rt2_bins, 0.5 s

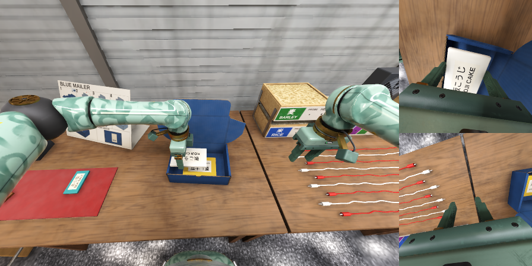R 397 -333 197, 2 0 -100, -2 100 -1, 44. L 453 68 123, -1 0 -100, 100 -4 -1, 86. Base. Head 0 46. Camera 150 0 567, 69 0 -72, 0 -100 0

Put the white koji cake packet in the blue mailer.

0 128 128 128 128 128 128 152 138 94 128 128 128 128 60 128 128 128 128 128
